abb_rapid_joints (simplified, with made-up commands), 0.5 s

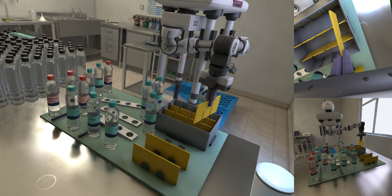R joints -110 99 83 102 -100 -95 9, 504 424 193, 0 1 -100, 4 100 1, 2. Torso joints 617. Base. Camera 1187 700 513, -67 -60 -43, -70 71 11
MoveAbsJ [-110.0,98.9,82.6,102.2,-99.9,-94.9,9.2], v10, fine, tool0;
g_MoveTo 2.0;
Set_torso [616.6];
Set_base [0.0,0.0,0.0];

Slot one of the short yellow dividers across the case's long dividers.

MoveAbsJ [-114.7,99.4,83.2,108.9,-100.8,-93.2,-5.5], v80, fine, tool0;
g_MoveTo 0.4;
Set_torso [617.6];
